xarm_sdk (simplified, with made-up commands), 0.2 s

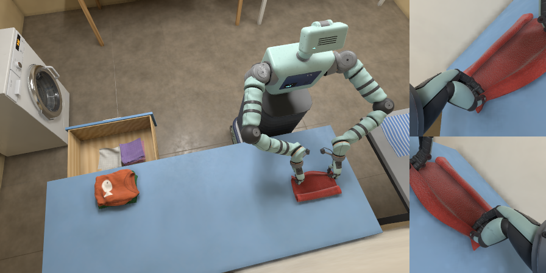R 539 -76 813, 3 7 -100, 100 1 3, 2, tips 14 35 102, 18 49 104, 3 49 103. L 552 112 813, 3 -7 -100, -100 0 -3, 2, tips 14 -34 102, 18 -47 104, 4 -49 103. Base. Camera 794 -661 2147, -42 9 -90, 21 98 0
right.set_servo_cartesian([539.0, -75.8, 812.9, 178.2, -3.7, 90.6])
right.set_gripper_position(16)
right.move_thumb(14.1, 34.8, 101.6)
right.move_index(17.7, 48.9, 103.6)
right.move_middle(3.5, 49.1, 103.4)
left.set_servo_cartesian([551.9, 111.7, 813.3, -178.4, -4.1, -89.9])
left.set_gripper_position(17)
left.move_thumb(14.0, -34.0, 101.9)
left.move_index(17.8, -47.5, 103.8)
left.move_middle(3.6, -48.9, 103.5)
base.move(0.0, 0.0, 0.0)

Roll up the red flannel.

right.set_servo_cartesian([540.2, -76.6, 812.3, 178.1, -3.7, 90.6])
right.set_gripper_position(1)
right.move_thumb(14.2, 43.8, 98.6)
right.move_index(17.5, 42.5, 101.5)
right.move_middle(3.4, 46.1, 103.3)
left.set_servo_cartesian([553.5, 110.8, 812.6, -178.4, -4.1, -89.9])
left.set_gripper_position(0)
left.move_thumb(13.9, -42.5, 98.7)
left.move_index(16.9, -39.2, 100.9)
left.move_middle(3.6, -46.5, 103.3)
base.move(-0.1, 0.0, 0.0)
